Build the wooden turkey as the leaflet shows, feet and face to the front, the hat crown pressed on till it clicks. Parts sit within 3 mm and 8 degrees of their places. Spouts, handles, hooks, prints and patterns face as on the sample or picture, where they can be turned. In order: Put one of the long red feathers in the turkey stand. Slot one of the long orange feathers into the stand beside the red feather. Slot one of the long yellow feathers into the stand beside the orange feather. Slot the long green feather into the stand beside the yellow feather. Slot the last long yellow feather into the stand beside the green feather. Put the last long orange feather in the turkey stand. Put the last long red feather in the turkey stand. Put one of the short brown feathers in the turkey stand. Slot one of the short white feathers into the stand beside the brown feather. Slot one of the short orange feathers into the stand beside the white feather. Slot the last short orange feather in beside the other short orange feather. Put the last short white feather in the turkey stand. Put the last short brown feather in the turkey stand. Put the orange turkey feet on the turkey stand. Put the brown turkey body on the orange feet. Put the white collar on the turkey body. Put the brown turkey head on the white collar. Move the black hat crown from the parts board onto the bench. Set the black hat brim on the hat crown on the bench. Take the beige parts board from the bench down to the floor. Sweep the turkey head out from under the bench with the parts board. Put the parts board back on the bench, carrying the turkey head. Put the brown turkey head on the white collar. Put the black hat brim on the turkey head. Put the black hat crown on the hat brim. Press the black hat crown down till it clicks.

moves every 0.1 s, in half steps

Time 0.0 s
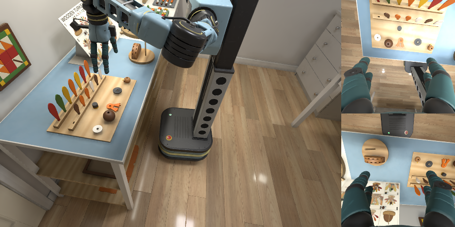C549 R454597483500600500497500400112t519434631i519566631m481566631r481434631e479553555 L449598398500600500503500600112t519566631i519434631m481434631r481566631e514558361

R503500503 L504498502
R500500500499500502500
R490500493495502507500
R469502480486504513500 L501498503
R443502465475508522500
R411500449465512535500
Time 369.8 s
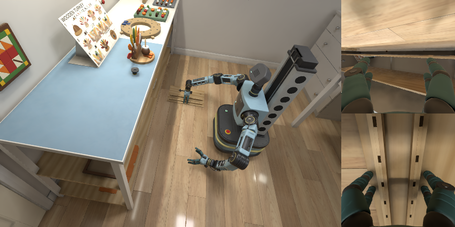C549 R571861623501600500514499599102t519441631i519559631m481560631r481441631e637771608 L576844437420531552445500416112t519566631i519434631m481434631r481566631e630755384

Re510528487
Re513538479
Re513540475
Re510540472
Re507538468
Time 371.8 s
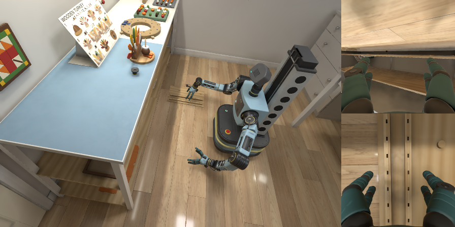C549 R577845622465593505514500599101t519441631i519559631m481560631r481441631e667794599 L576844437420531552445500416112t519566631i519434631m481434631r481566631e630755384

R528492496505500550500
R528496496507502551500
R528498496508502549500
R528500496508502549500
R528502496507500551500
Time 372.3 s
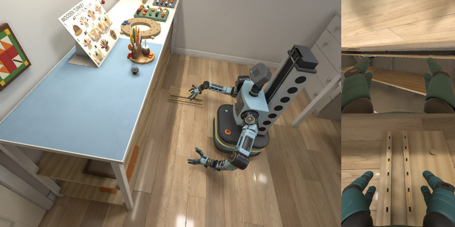C549 R581844622439579509515500599101t519441631i519559631m481560631r481441631e686797592 L576844437420531552445500416112t519566631i519434631m481434631r481566631e629755384

R528506496507500551500
R528510496507500551500
R528512496507502551500
R526514496509502551500
R522514494509502551500
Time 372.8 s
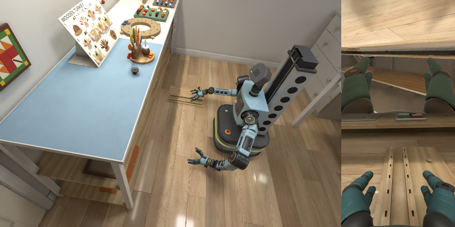C549 R585845620414550512514500599101t519441631i519559631m481560631r481441631e700794589 L576844437420531552445500416112t519566631i519434631m481434631r481566631e629755384

R527522498508504549500
R536524507508506543500
R538522512508504538500
R527510507505502528500
hold
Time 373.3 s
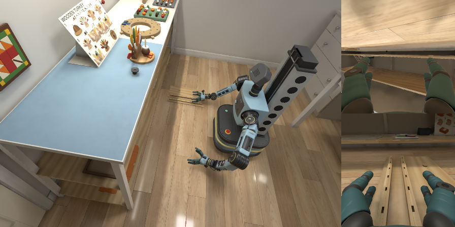C549 R590849621405527516516500599101t519441631i519559631m481560631r481441631e697781608 L576844437420531552445500416112t519566631i519434631m481434631r481566631e629755384

hold
R500498500
hold
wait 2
B492500500
B477500500
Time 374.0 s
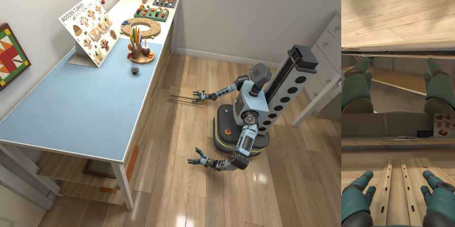C549 R591849621404524516516500599101t519441631i519559631m481560631r481441631e698781609 L577844437420531552445500416112t519566631i519434631m481434631r481566631e630755384

B461500501
B451500501
B450500501
B457500501
B471500501
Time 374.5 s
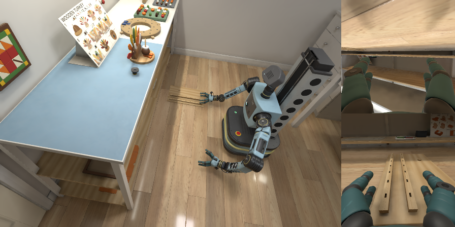C549 R613848617404524516516500599101t519441631i519559631m481560631r481441631e720781605 L599844433420531552446500416112t519566631i519434631m481434631r481566631e653755381

hold
hold
hold
hold
hold
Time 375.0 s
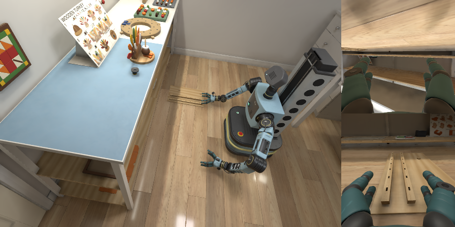C549 R616849617404524516516500599101t519441631i519559631m481560631r481441631e723781605 L602844433420531552446500416112t519566631i519434631m481434631r481566631e656755381

R500502500t500501500i500499500r500501500
R502512501t500504501i500494501m500495501r500505501
R502526501t500514502i500478503m500479503r500521503
R504536502t500504501i500493501m500494501r500506501
R504540502t500513501i500480501m500480501r500520501
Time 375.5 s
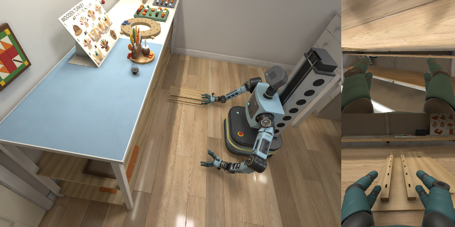C549 R616853617404524516516500599080t519450633i519546633m481548633r481452633e721783604 L602844433420531552446500416112t519566631i519434631m481434631r481566631e656755381

R502536501t500494499i500510498m500508498r500492498
R502528501
R503522499500500500500t500491498m500513497r500486497
R500514500m500506498r500491497
Rm500502499r500497499
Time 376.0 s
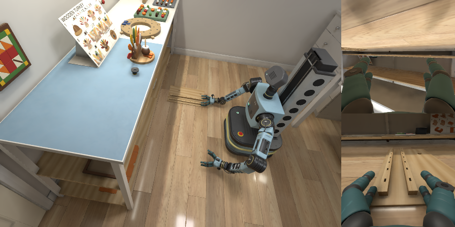C549 R617857617404523515516500599094t519444631i519555632m481556631r481443630e718785603 L602844433420531552446500416112t519566631i519434631m481434631r481566631e656755381

Rr500501500
hold
R500498500
Rt500506500i500495499m500494500r500507500
Rt500512500i500489499m500488500r500513500
Rt500512500i500489500m500488500r500513500
Rt500503500i500499500m500499500r500501500
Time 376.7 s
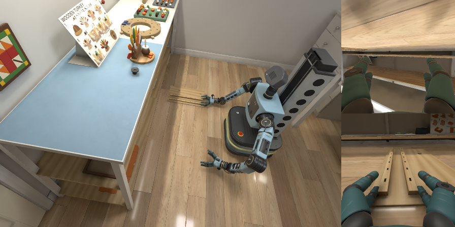C549 R617857617404523516516500599080t519453631i519549631m481549631r481451631e718786603 L602844433420531552446500416112t519566631i519434631m481434631r481566631e656755381

Rt500505501i500489501m500488501r500513501
Rt500517500i500471498m500468498r500533498
Rt500530495i500453489m500450489r500551489
Rt500527494i500458486m500447486r500554486
Rt500488501i500519502m500492500r500509500
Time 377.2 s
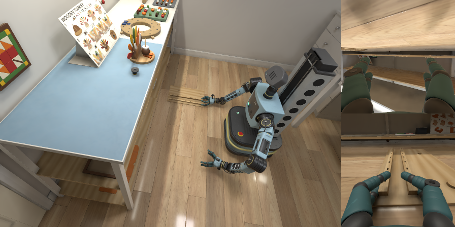C549 R617857617404523516516500599008t519482628i519507625m481547631r481453631e718786603 L602844433420531552446500416112t519566631i519434631m481434631r481566631e656755381

Rt500478503i500533506m500490499r500510499
Ri500533506m500489499r500512499
Rm500487499r500515500
Rm500485499r500516500
Rm500492501r500509501
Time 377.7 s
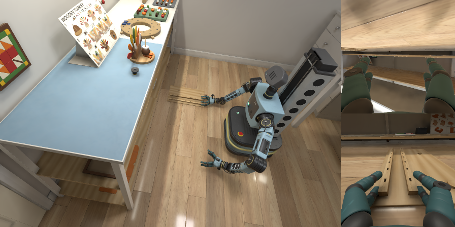C549 R617857617404523516516500599062t519460631i519538631m481548630r481452630e718786603 L602844433420531552446500416112t519566631i519434631m481434631r481566631e656755381

Rm500483501r500517501
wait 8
Rt500505500i500495500m500501500r500501500
Rm500501500
Rt500505500i500495500r500501500
Rt500505500i500495500r500501500
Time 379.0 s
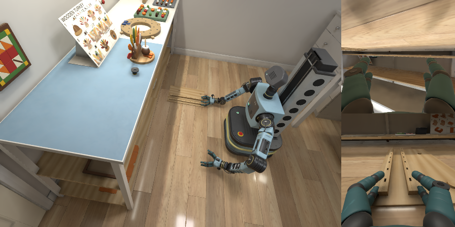C549 R617857617404523516516500599053t519465631i519535631m481549631r481450631e718786603 L602844433420531552446500416112t519566631i519434631m481434631r481566631e656755381

Rt500505500i500495500
Rt500505500i500495500
Rt500505500i500495500
Rt500505500i500495500
Rt500505500i500495500
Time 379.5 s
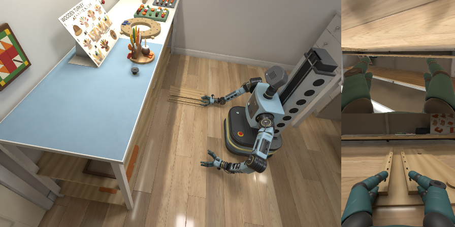C549 R617857617404523516516500599039t519473631i519528631m481549631r481450631e718786603 L602844433420531552446500416112t519566631i519434631m481434631r481566631e656755381

Rt500505500i500495500
Rt500505500i500495500
Rt500505500i500495500
Rt500505500i500495500
Rt500505500i500495500
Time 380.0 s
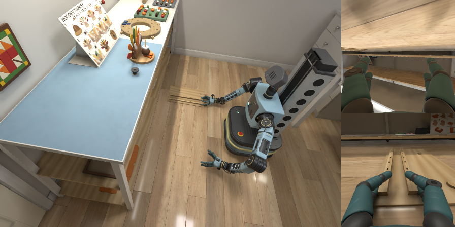C549 R617857617404523516516500599025t519480631i519522631m481549631r481450631e718786603 L602844433420531552446500416112t519566631i519434631m481434631r481566631e656755381

Rt500505500i500495500
Rt500505500i500495500
Rt500505500i500495500
Rt500505500i500495500
Rt500505500i500495500
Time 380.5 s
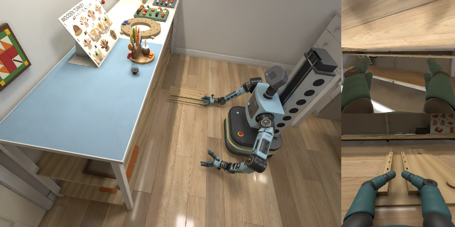C549 R617857617404523516516500599010t519488631i519515631m481549631r481450631e718786603 L602844433420531552446500416112t519566631i519434631m481434631r481566631e656755381

Rt500505500i500495500
Rt500505500i500495500
Rt500505500i500495500
Ri500495500
Rt500501500i500499500m500499500r500503501
Rt500507496i500488494m500485501r500516501
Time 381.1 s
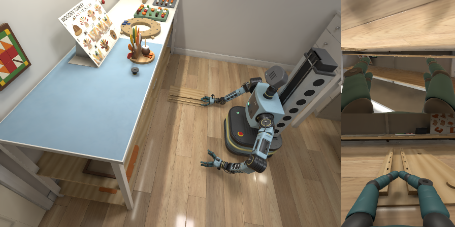C549 R617857617404523516516500599000t519495631i519508631m481548631r481451631e718786603 L602844433420531552446500416112t519566631i519434631m481434631r481566631e656755381

Rt500503498i500495497m500494500r500507500
Rt500505497i500491495m500489500r500512500
Rt500502499i500496498m500495500r500506500
hold
Rt500501500i500497499r500506501
hold
Rt500502499
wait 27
Rt500501499
hold
hold
hold
hold
hold
Rt500502499
hold
hold
hold
hold
hold
Rt500503499i500496498
hold
hold
Rt500502500i500497499
hold
Rt500502499
hold
hold
hold
hold
hold
hold
hold
hold
hold
hold
hold
hold
hold
Ri500496498
hold
hold
Ri500497499
hold
hold
hold
hold
hold
hold
hold
Ri500496498
hold
hold
Ri500497499
hold
hold
hold
hold
Rt500499500i500499499
Rt500484503i500514502m500498500r500503500
Rt500469503i500534502m500502500r500499500
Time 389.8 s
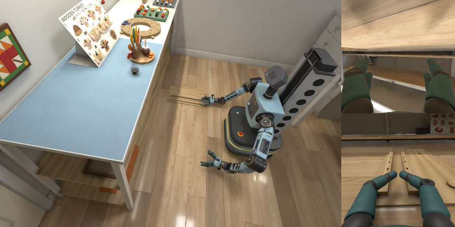C549 R617857617404523515516500599003t519490631i519510631m481549631r481451631e718786603 L602844433420531552446500416112t519566631i519434631m481434631r481566631e656755381

Rt500460500i500542500m500503500r500497500
Rt500469498m500503500
Rr500498500
Rr500499500
hold
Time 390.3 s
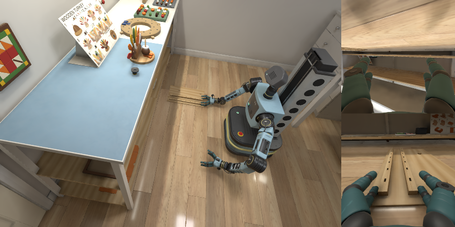C549 R617857617404523516516500599086t519449631i519551631m481552631r481448631e718786603 L602844433420531552446500416112t519566631i519434631m481434631r481566631e656755381

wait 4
Rt500509500i500490500m500490500r500509500
Rt500512500i500487500m500488500r500512500
Rt500512500i500488500m500488500r500512500
Rt500512500i500488500m500501500r500499500
Rt500501500i500498500m500496500r500504500
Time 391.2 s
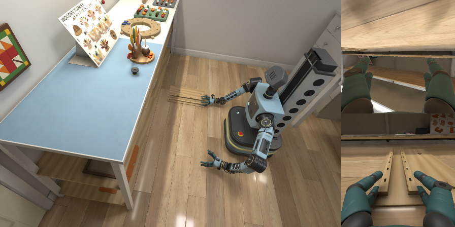C549 R617857617404523516516500599063t519461631i519540631m481548631r481451631e718786603 L602844433420531552446500416112t519566631i519434631m481434631r481566631e656755381

Rt500508499i500485498m500480500r500520500
Rt500519496i500469492m500460495r500540495
Rt500530490i500455481m500444484r500556484
Rt500523492i500466484m500445483
Rt500509496i500485493m500447484r500553485
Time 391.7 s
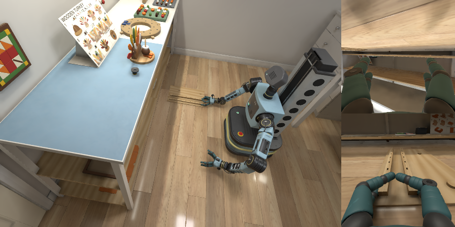C549 R617857617404523516516500599000t519487625i519503621m481546631r481452631e718786603 L602844433420531552446500416112t519566631i519434631m481434631r481566631e656755381

Rt500477507i500533512m500490500r500511500
Rt500481507i500531512m500480500r500522500
Rm500476499r500525499
Rm500472498r500529498
Rm500469497r500532497
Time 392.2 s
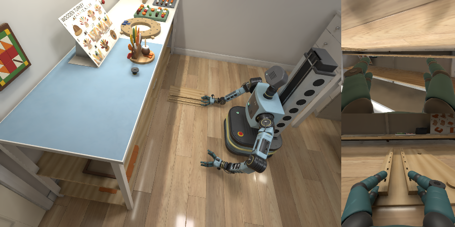C549 R617857617404523516516500599041t519470631i519528631m481547631r481452631e718786603 L602844433420531552446500416112t519566631i519434631m481434631r481566631e656755381

Rm500466496r500536496
Rm500463495r500539495
Rm500460494r500542493
Rm500457492r500544491
Rm500454491r500547490
Rm500452489r500550488
Rm500449487r500552486
Rm500447485r500554485
Rm500445484r500556484
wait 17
Rt500502500i500498500m500453490r500548490
Rt500506500i500495500m500490501r500510501
Ri500495500m500498500r500503500
Rt500506500i500494500m500499500r500501500
Rt500504499i500494499m500494500r500506500
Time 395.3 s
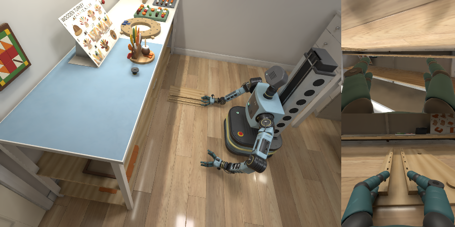C549 R617857617404523516516500599034t519475631i519526631m481548631r481451631e718786603 L602844433420531552446500416112t519566631i519434631m481434631r481566631e656755381

Rt500513495i500480493m500476499r500525499
Rt500522490i500466483m500457492r500544493
Rt500526486i500462475m500445484r500555485
Rt500516491i500475483
Rt500509495i500486491m500450487r500550488
Rt500503499i500494497m500460493r500540493
Rt500497501i500502501m500471497r500530497
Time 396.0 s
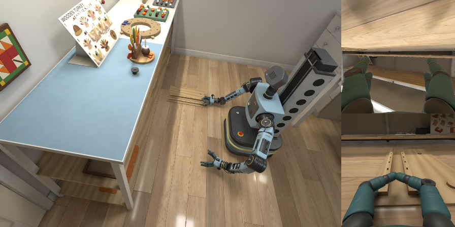C549 R617857617404523515516500599000t519492625i519502623m481547631r481452631e718786603 L602844433420531552446500416112t519566631i519434631m481434631r481566631e656755381

Rt500491504i500511505m500482500r500518500
Rt500486505i500520507m500494501r500507501
Rt500494502i500510503m500484500r500516500
Rt500511495i500486492m500463495r500537495
Rt500525487i500466478m500445484r500555485
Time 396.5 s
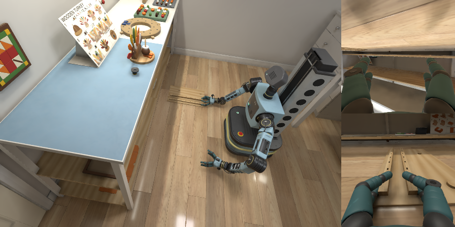C549 R617857617404523516516500599012t519484628i519512627m481547631r481452631e718786603 L602844433420531552446500416112t519566631i519434631m481434631r481566631e656755381

Ri500470480r500555484
Rt500511494i500483489
Rt500505497i500492495m500455490r500545490
Rt500499500i500500501m500465495r500535495
Rt500493503i500508504m500476498r500524499
Rt500488505i500517507m500488500r500513501
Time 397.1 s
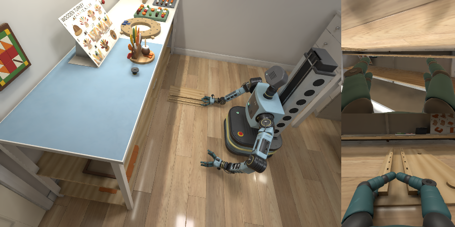C549 R617857617404523516516500599002t519487627i519506624m481547631r481452631e718786603 L602844433420531552446500416112t519566631i519434631m481434631r481566631e656755381

Rt500486505i500521507m500496500r500505500
Rt500503499i500498499m500473498r500527498
Rt500520490i500474485m500454490r500547490
Rt500526486i500465477m500445484r500555484
Rt500516491i500476484
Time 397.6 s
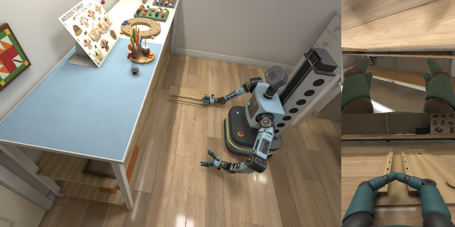C549 R617857617404523515516500599000t519492624i519502622m481547631r481452631e718786603 L602844433420531552446500416112t519566631i519434631m481434631r481566631e656755381

Rt500508496i500487492m500450487r500550487
Rt500502500i500496498m500460493r500540493
Rt500496502i500504502m500471497r500530497
Rt500490504i500512505m500482500r500518500
Rt500485505i500520507m500494500r500507500
Rt499494502i500509504m500484500r500516500
Rt499512495i500486493m500463495r500537495
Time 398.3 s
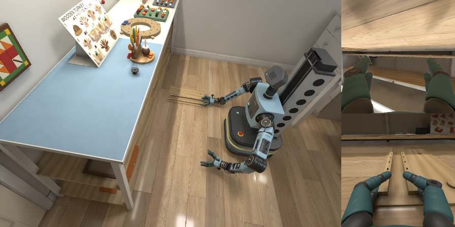C549 R617857617404523516516500599020t519480629i519516628m481548631r481452631e718786603 L602844433420531552446500416112t519566631i519434631m481434631r481566631e656755381

Rt500526487i500466478m500445484r500555485
Rt500521489i500470481
Rt500511495i500483489
Rt500505498i500492496m500455490r500545491
Rt500499501i500500501m500465495r500535496
Rt500493503i500508504m500476499r500524499
Rt500487504i500517506m500488500r500513500
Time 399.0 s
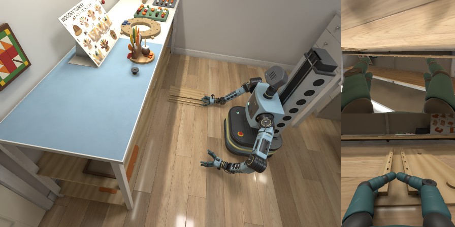C549 R617857617404523516516500599002t518487627i519506624m481547631r481452631e718786603 L602844433420531552446500416112t519566631i519434631m481434631r481566631e656755381

Rt500486505i500521507m500496501r500505501
Rt500503499i500498499m500474498r500527499
Rt500520491i500474485m500454490r500547491
Rt500526486i500465477m500445483r500555484
Rt500516491i500476484m500446484
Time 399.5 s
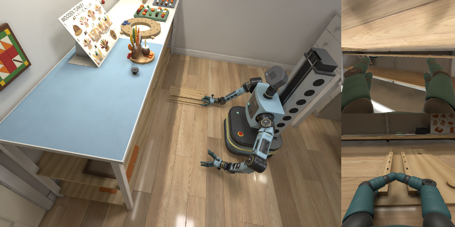C549 R617857617404523515516500599000t519492624i519502621m481547631r481452631e718786603 L602844433420531552446500416112t519566631i519434631m481434631r481566631e656755381

Rt500508496i500488493m500450487r500550487
Rt500502500i500496499m500460493r500540493
Rt500496502i500504502m500471497r500530497
Rt500490504i500512506m500482500r500518500
Rt500485505i500520507m500494500r500507500
Rt500494502i500510504m500484500r500516500
Rt500512495i500485492m500463494r500537495
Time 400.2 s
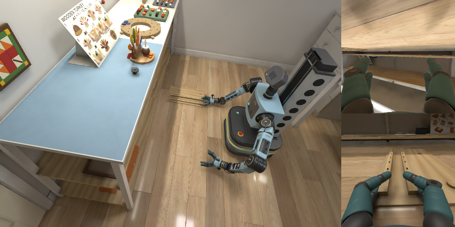C549 R617857617404523516516500599020t518480629i519517628m481548631r481452631e718786603 L602844433420531552446500416112t519566631i519434631m481434631r481566631e656755381

Rt500526487i500466478m500445484r500555485
Rt500521489i500470480r500555484
Rt500511494i500484489
Rt500505498i500492496m500455490r500545491
Rt500499501i500500501m500465496r500535496
Rt500493503i500509504m500476499r500524499
Rt500487504i500517506m500488500r500513500
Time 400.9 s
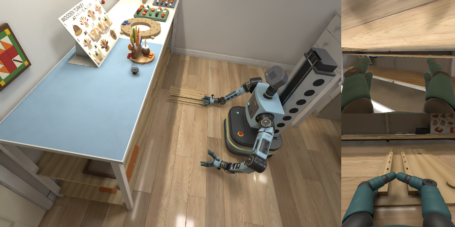C549 R617857617404523515516500599003t518487627i519506624m481547631r481452631e718786603 L602844433420531552446500416112t519566631i519434631m481434631r481566631e656755381

Rt500487504i500519506m500493500r500507500
Rt500504499i500496499m500471498r500529498
Rt500521491i500473485m500452489r500548490
Rt500525487i500466479m500445484r500555485
Rt500515491i500478485
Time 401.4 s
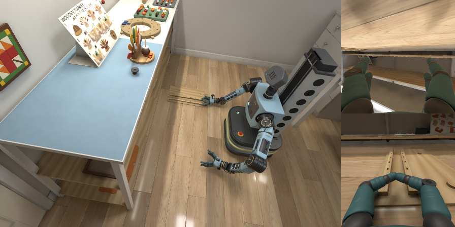C549 R617857617404523515516500599000t518492625i519502622m481547631r481452631e718786603 L602844433420531552446500416112t519566631i519434631m481434631r481566631e656755381

Rt500506497i500491495m500454490r500546490
Rt500500501i500499500m500464495r500536495
Rt500494503i500507504m500475498r500525499
R495498502t500488504i500516506m500487500r500514500
R483500504t500488504i500518506m500491500r500509500
R470500505t500504498i500495498m500470497r500531497
R460498507t500520490i500473484m500451488r500550489
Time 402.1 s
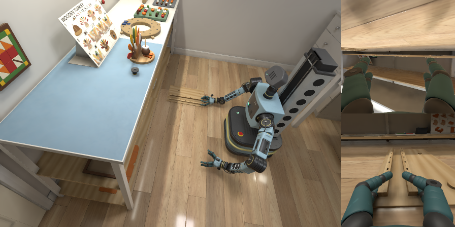C549 R615857617404523515516500599017t518482629i519515627m481547631r481451631e717786603 L602844433420531552446500416112t519566631i519434631m481434631r481566631e656755381

R454498507t500523488i500468479m500446484r500555485
R451498508t500514492i500480486
R452498506500500500500t500507497i500489494m500453489r500548489
R452498506t500501500i500498499m500463494r500539494
R452498506t500495503i500506503m500473498r500528498
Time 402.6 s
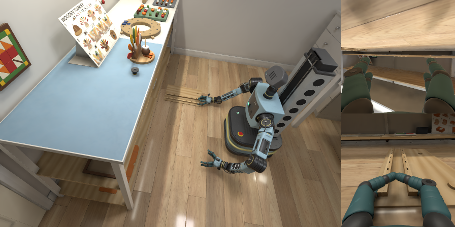C549 R606857619404524516516500599000t518491625i519503622m481546631r481452631e711788602 L602844433420531552446500416112t519566631i519434631m481434631r481566631e656755381

R452498506t500489504i500514506m500485500r500516500
R452498506t500485505i500521508m500496501r500505501
R450498505t500497501i500505502m500480500r500521500
R452498506t500515494i500481490m500459494r500541494
R451498508t500526486i500465477m500445484r500555484
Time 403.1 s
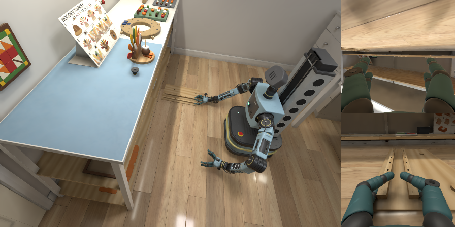C549 R597857620404524516516500599000t518490626i519505623m481547631r481452631e704790601 L602844433420531552446500416112t519566631i519434631m481434631r481566631e656755381

R451498508t500520489i500472481
R454498507t500510495i500486491m500448486r500553486
R461498505t500504499i500494497m500457491r500543492
R473498502t500498501i500502501m500467496r500533496
Rt500492503i500510505m500478499r500522499
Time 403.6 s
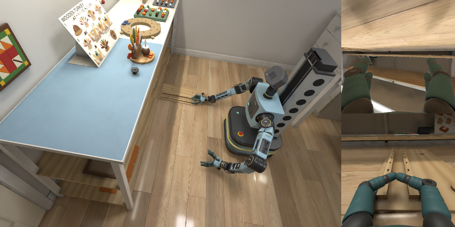C549 R590857621404524516517500599000t518491625i519503622m481547631r481452631e696791600 L602844433420531552446500416112t519566631i519434631m481434631r481566631e656755381

Rt500487504i500518507m500490500r500510500
Rt500489504m500491500r500509500
Rt500506498i500493497m500469497r500531497
Rt500522490i500471483m500450489r500550489
Rt500524488i500467479m500445485r500554485
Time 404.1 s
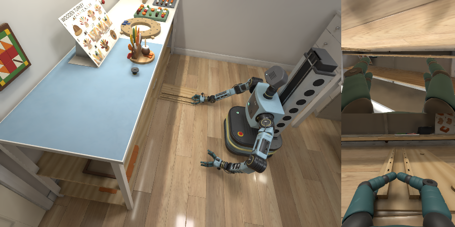C549 R589857621404524516516500599000t518492625i519502622m481548631r481453631e695791600 L602844433420531552446500416112t519566631i519434631m481434631r481566631e656755381

Rt500514492i500480486m500445484
Rt500507497i500490495m500452490r500546490
Rt500501500i500498500m500462495r500536495
Rt500495502i500507503m500473498r500525498
Rt500489504i500515506m500485500r500514500
Rt500485505i500521507m500495501r500504501
R498498499t500498500i500502501m500477499r500522499
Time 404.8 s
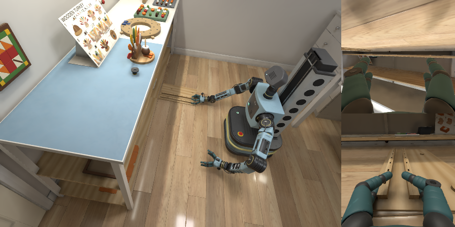C549 R589857621404524516516500599017t518481629i519515627m481548631r481452631e695791600 L602844433420531552446500416112t519566631i519434631m481434631r481566631e656755381

R495498496t500516492i500478488m500457492r500543492
R493498491t500526486i500465477m500445484r500555484
R490498487t500518490i500474482
R490498487t500509496i500487491m500448486r500551486
Rt500503499i500495497m500457492r500541492
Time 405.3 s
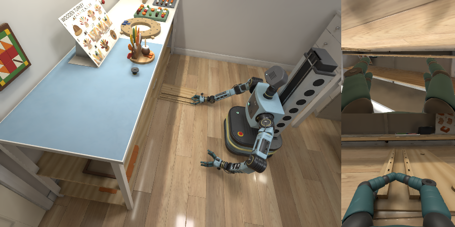C549 R588857620404524516517500599000t518491624i519502621m481548631r481454631e695792599 L602844433420531552446500416112t519566631i519434631m481434631r481566631e656755381

Rt500497502i500503502m500467497r500531497
Rt500492504i500511505m500479499r500520499
Rt500486505i500519507m500490500r500508500
Rt500491504i500514506m500488501r500511501
Rt500508497i500490496m500466497r500532497
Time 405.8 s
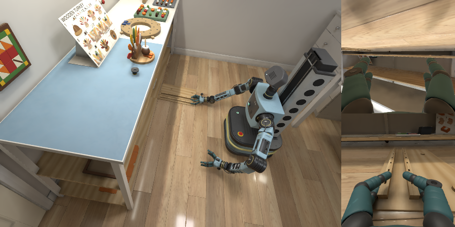C549 R588857619404524516517500599021t518479629i519517628m481549631r481452631e695792598 L602844433420531552446500416112t519566631i519434631m481434631r481566631e656755381

Rt500523488i500469481m500448487r500551487
Rt500523487i500468479m500444484r500554484
Rt500512493i500482487
Rt500506497i500491494m500452489r500546489
Rt500500501i500499500m500462495r500536495
Rt500494503i500507504m500473498r500525498
Rt500489505i500515507m500484501r500514500
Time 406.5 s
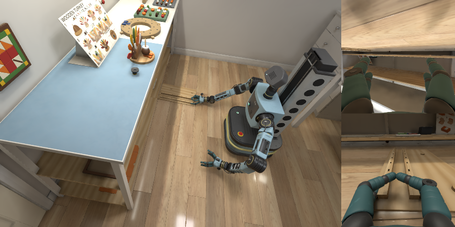C549 R588857619404524516516500599001t518488626i519505624m481548631r481453631e695792599 L602844433420531552446500416112t519566631i519434631m481434631r481566631e656755381

Rt500485505i500521507m500494500r500504500
Rt501500500i500501500m500475499r500524499
Rt500518492i500477487m500455492r500544492
Rt500526486i500465477m500444484r500555484
Rt500517490i500475483r500554484
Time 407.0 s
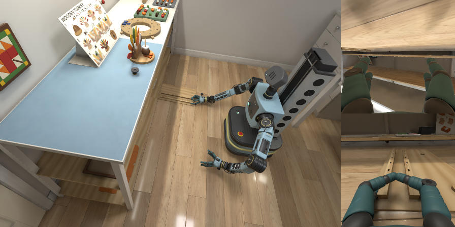C549 R588857619404524516516500599000t518492624i519502621m481548631r481453631e695792599 L602844433420531552446500416112t519566631i519434631m481434631r481566631e656755381

Rt500508496i500487493m500449487r500550487
Rt500502499i500496498m500458492r500540492
Rt500497502i500504503m500469497r500530497
Rt500491504i500512506m500480500r500519500
Rt500486505i500520507m500492500r500507500
Rt500492503i500512504m500486500r500513500
Rt500510496i500488494m500464496r500534496
